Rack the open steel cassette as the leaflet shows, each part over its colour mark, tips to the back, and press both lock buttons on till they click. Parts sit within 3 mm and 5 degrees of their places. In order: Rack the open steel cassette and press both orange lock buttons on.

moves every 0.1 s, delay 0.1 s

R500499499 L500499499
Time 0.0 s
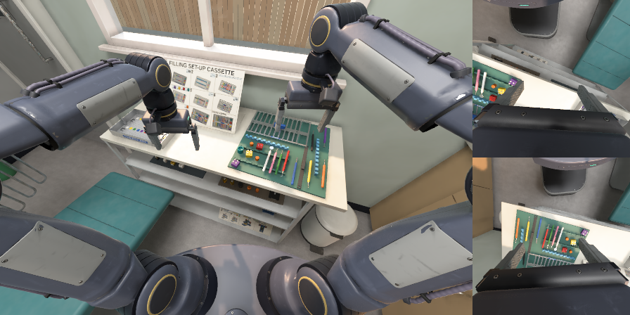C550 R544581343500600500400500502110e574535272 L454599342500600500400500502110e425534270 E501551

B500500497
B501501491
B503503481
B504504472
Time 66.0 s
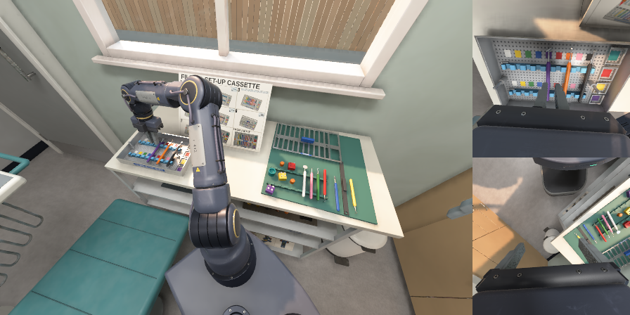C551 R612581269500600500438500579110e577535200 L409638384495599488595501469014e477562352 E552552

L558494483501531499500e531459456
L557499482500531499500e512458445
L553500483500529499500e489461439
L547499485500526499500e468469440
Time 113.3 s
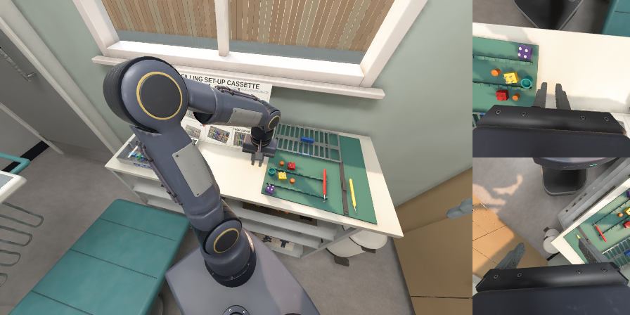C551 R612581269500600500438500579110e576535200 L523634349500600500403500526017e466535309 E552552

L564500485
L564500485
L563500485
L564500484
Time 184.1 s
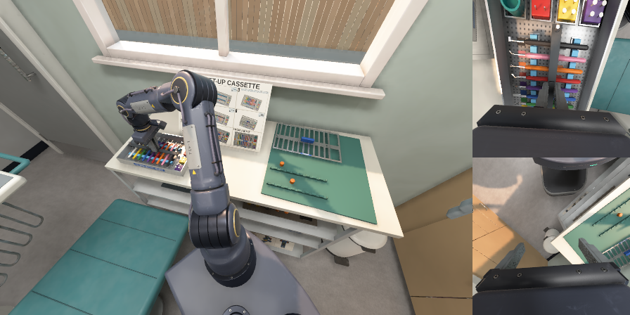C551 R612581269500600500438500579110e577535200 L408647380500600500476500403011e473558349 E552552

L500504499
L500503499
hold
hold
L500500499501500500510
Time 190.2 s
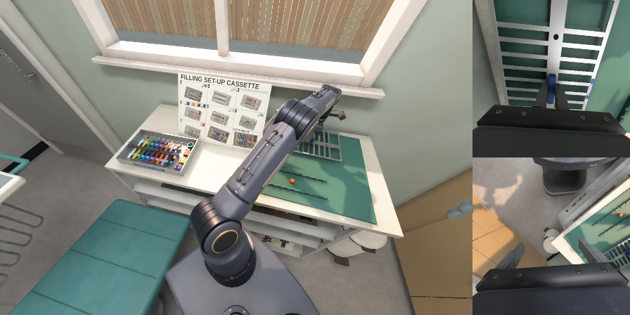C551 R611581269500600500438500579110e576535200 L586646396499600500470500404014e536570337 E552552

L485471457
L480483445500499500500
L477490438499499501500
L476492438499498501500
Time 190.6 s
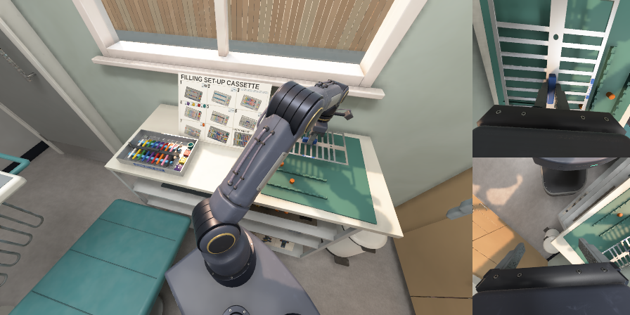C551 R611581269500600500438500579110e576535200 L580635379501600501472501404014e528552324 E552552

L471493442
L464493447500499500500
L453493456500499500500
L444494467
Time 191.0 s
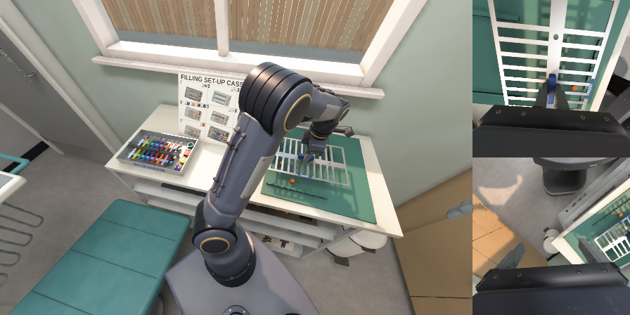C551 R611581269500600500438500579110e576535200 L567633354500600501474501403014e511537311 E552552

L440496482499499501500
L437497495
L434498505
L434498511
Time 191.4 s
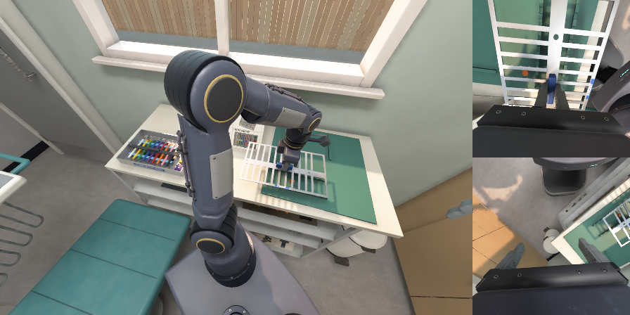C551 R612581269500600500438500579110e576535200 L541631345500600500475500403014e485532308 E552552

L436498516
L435499518
L434499519
L436498518e449521490
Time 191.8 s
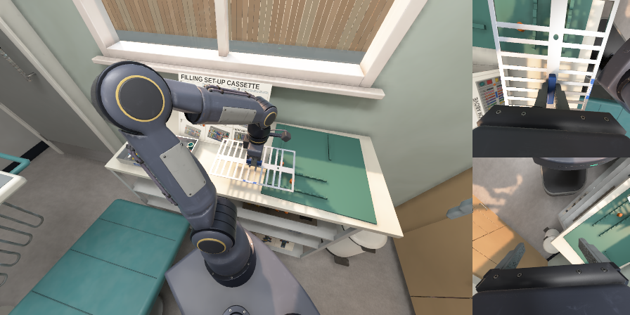C551 R612581269500600500438500579110e576535200 L513631351500600500475500403014e457538309 E552552

L436498518e455522486
L436498518e463520483
L434498518e470518481
L434498518e476515482
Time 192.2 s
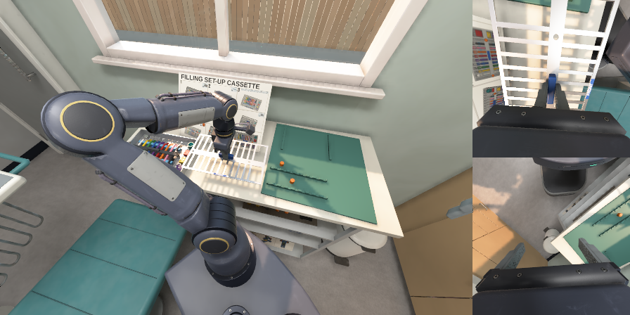C551 R612581269500600500438500579110e576535200 L486631358500600500475500403014e437547303 E552552

L435498518e481514486
L433498519e483513489
L434498518e485513493
L433497518e486514497
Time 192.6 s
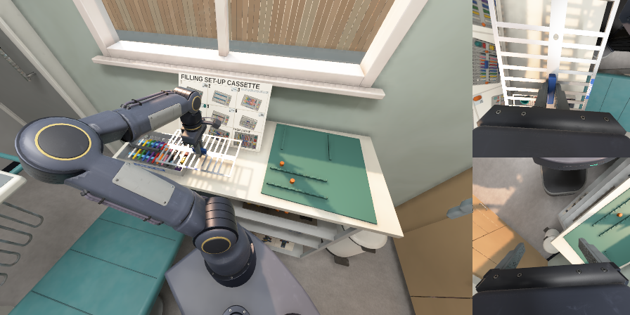C551 R612581269500600500438500579110e577535200 L459632366501600500475500403014e427554297 E552552

L434497518e487515501
L436497517e488515504
L438498516e488516507
L443499515
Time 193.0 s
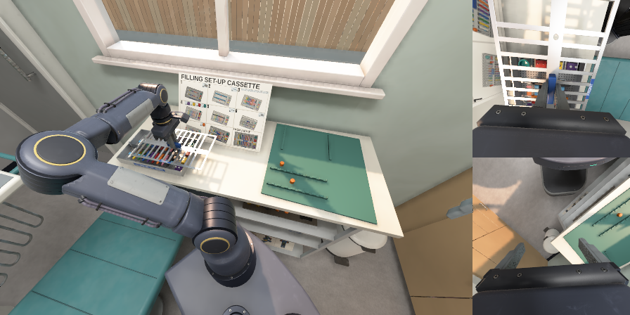C551 R612581269500600500438500579110e577535200 L431632374501600500475500403014e420562298 E552552

L455504511
L467509508
L482510504
L493508500
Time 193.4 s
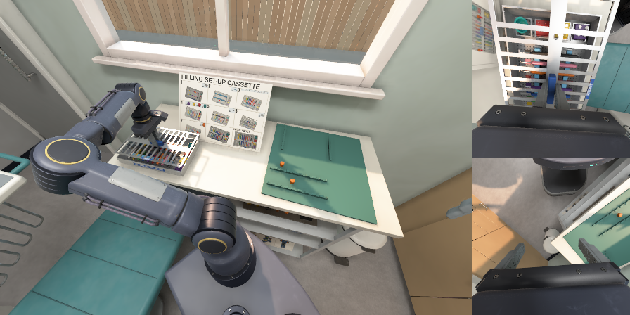C551 R612581269500600500438500579110e577535200 L412636380500600500475500403014e416569302 E552552

hold
L499499499
hold
hold
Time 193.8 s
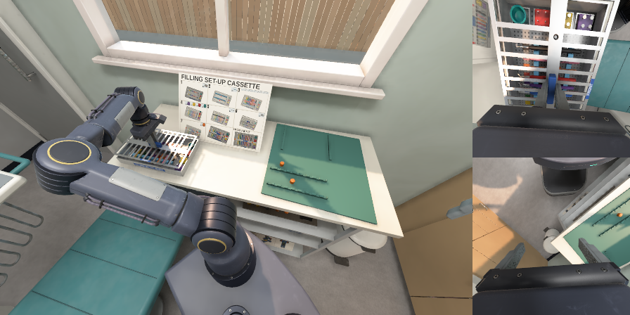C551 R612581269500600500438500579110e577535200 L410639380500600500475500403014e415570302 E552552

hold
hold
hold
L501497499
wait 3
L500500499
L501502498
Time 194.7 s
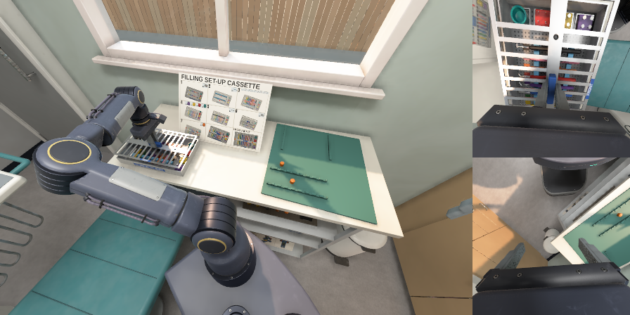C551 R612581269500600500438500579110e577535200 L410638380500600500475500403014e415570302 E552552

L501503498
L501503498
L501504499
L501504499
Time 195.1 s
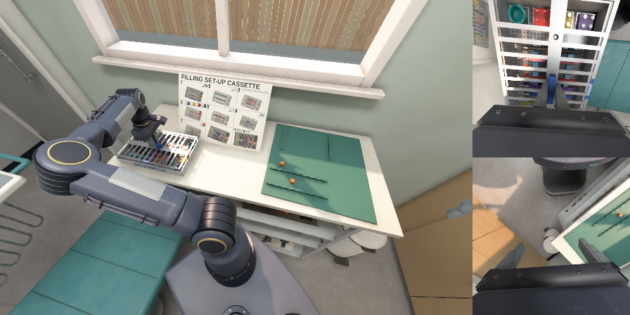C551 R612581269500600500438500579110e577535200 L411640380499600500475500403014e415570302 E552552

L501504499
L500504499
L500504499
L500503499
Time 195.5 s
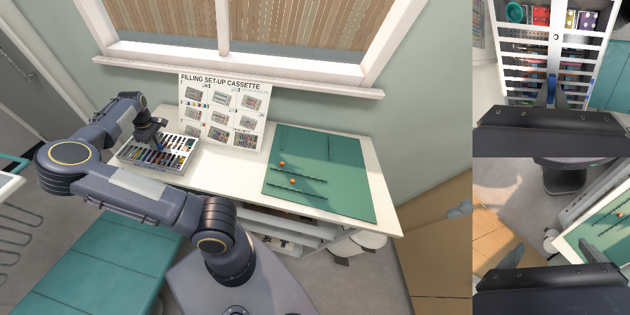C551 R612581269500600500438500579110e577535200 L411643380500600500475500403014e414571302 E552552

hold
hold
L500499499500500500510
hold
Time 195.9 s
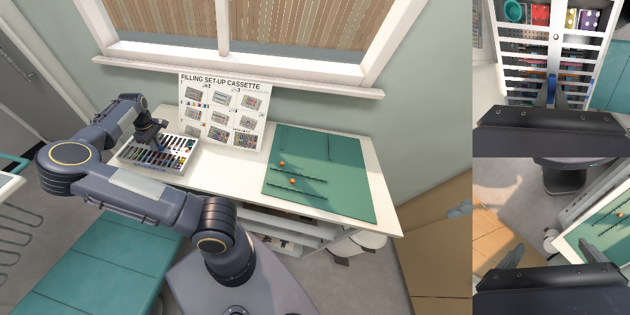C551 R612581269500600500438500579110e577535200 L411644380500600500475500403014e414572302 E552552

hold
hold
L501498499
L501491499
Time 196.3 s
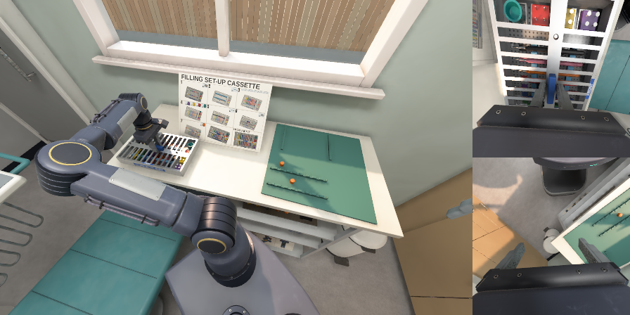C551 R612581269500600500438500579110e577535200 L411644380500600500475500403024e414572302 E552552

L502482499
L514473495e507487494
L529468491500500500506e511480490
L544476487e514477489
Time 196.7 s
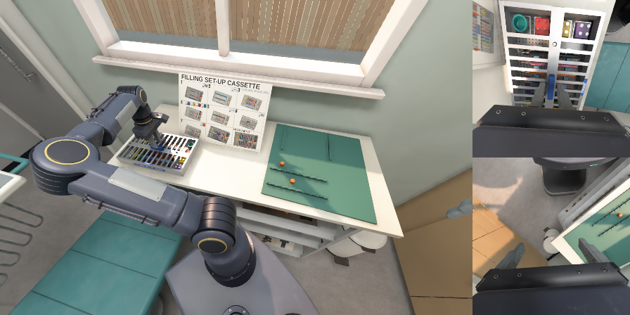C551 R612581269500600500438500579110e577535200 L415635378499600500475500403024e416568301 E552552

L556490485e515479490
L561498484e515482493
L561499483e514483496
L561499483e513485499
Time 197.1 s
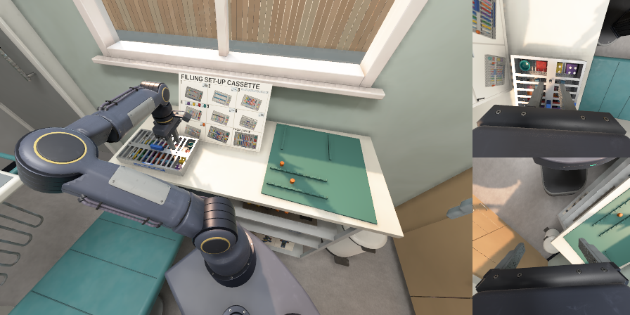C551 R612581269500600500438500579110e577535200 L439631372499600500475500403030e423559297 E552552

L562500483e514486503
L561500483e515487506
L562500483e517486510
L561500484e519486513
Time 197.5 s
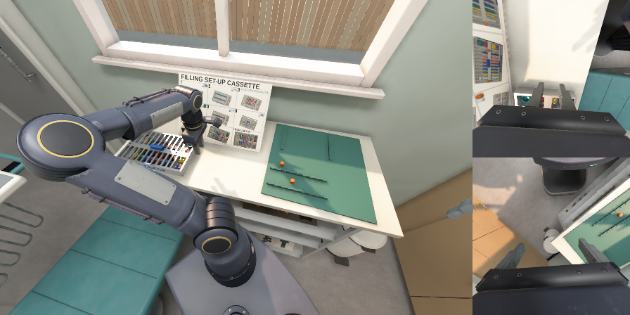C551 R612581269500600500438500579110e576535200 L465631365499600500475500403030e429552298 E552552

L562500484e523485516
L561500484e528484517
L562499483e534482517
L561499483e540481515
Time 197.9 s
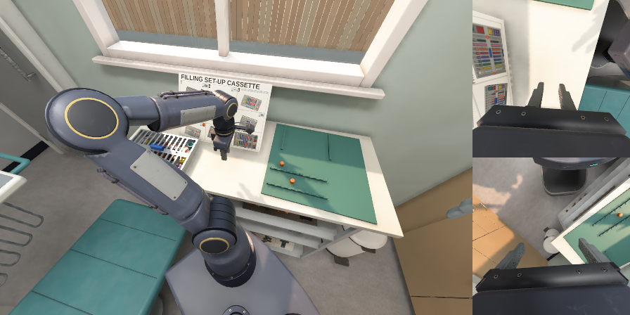C551 R612581269500600500438500579110e576535200 L492631358499600500475500403030e440545305 E552552

L562499484e547480511
L562499484
L561499484
L562500484
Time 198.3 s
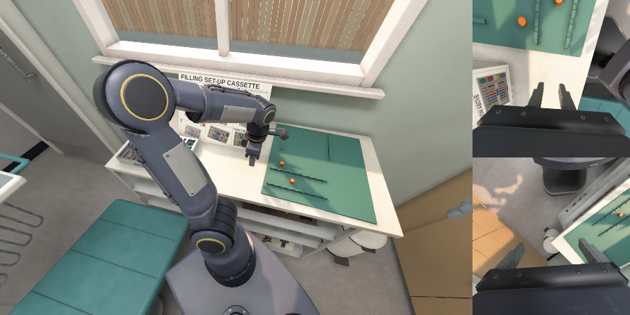C551 R612581269500600500438500579110e576535200 L519631351499600500475499403030e461536310 E552552

L563501484
L560505485
L557509485
L545515488
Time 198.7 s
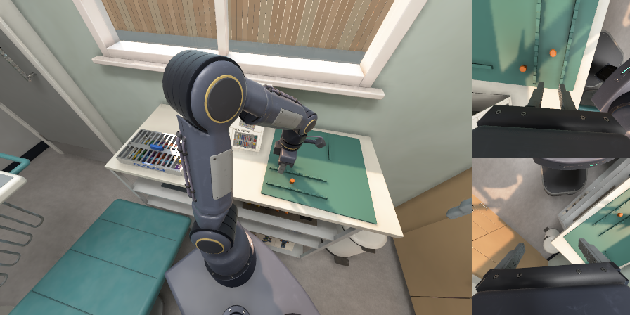C551 R612581269500600500438500579110e576535200 L545634344498600500475499403030e488532307 E552552

L533520492
L518517497
L507513499
L500506500
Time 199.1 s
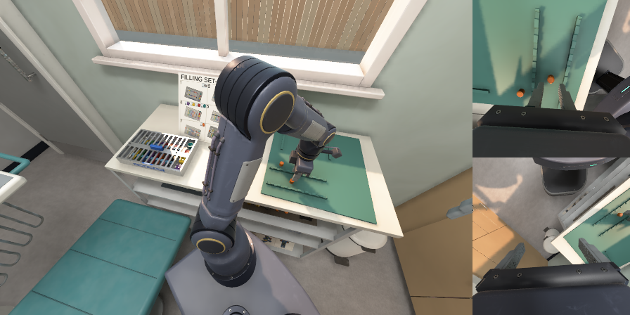C551 R611581269500600500438500579110e576535200 L557641341499600500475499403030e505534306 E552552

L499501500
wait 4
L499500500
hold
hold
hold
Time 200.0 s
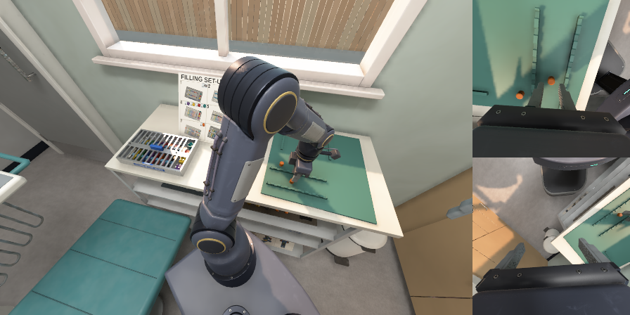C551 R611581269500600500438500579110e576535200 L557643341500600500475500403030e507535307 E552552

L499505500
L499512499
L499517499
L500517500
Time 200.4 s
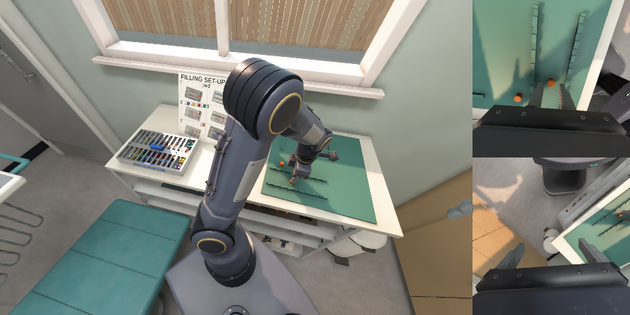C551 R611581269500600500438500579110e576535200 L557646341500600500475500403030e508535307 E552552

L499514500
L499509499500500499478
L500504499
hold
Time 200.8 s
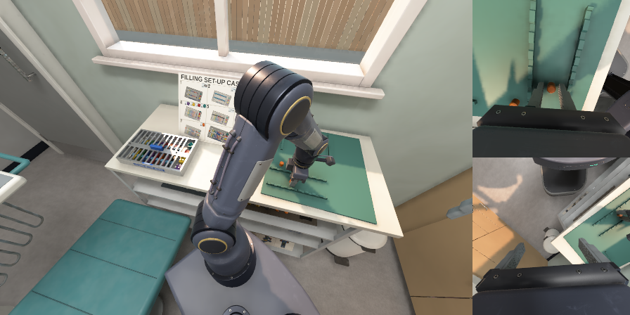C551 R611581269500600500438500579110e576535200 L557652341500600500475500403030e512537308 E552552

L499500500
hold
hold
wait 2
L499491500
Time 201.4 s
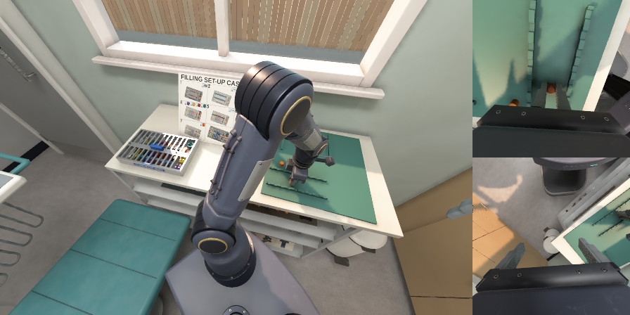C551 R611581269500600500438500579110e576535200 L557652341500600500475500403017e513537309 E552552

L499479500
L496464500
L488455502
L469463507
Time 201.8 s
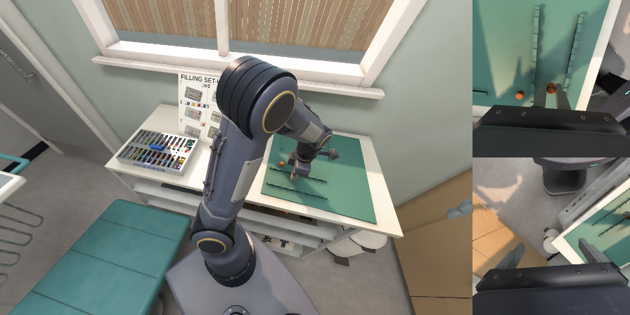C551 R611581269500600500438500579110e576535200 L556641341501600500475500403017e506535307 E552552

L450478513
L440491515
L438497516
L439500515
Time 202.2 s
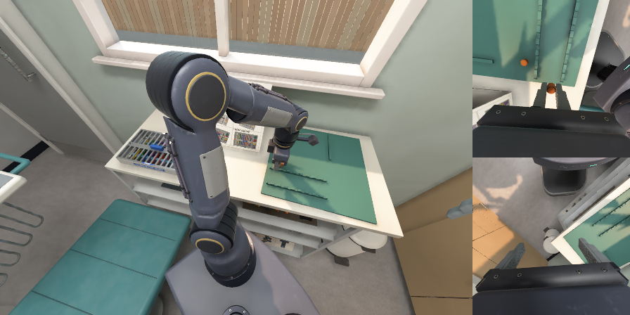C551 R612581269500600500438500579110e576535200 L535632347501600500475500403017e482532308 E552552

L438500515
L437499515
L438499515
L439500515
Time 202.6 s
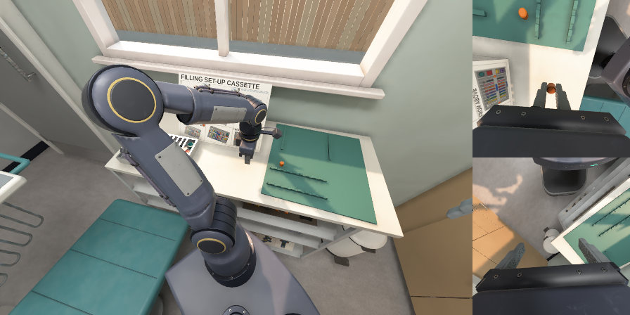C551 R612581269500600500438500579110e576535200 L508632354501600500475500403017e456538309 E552552

L439500515e459519487
L438499516e463520485
L438499516e470518483
L438499515e476515484
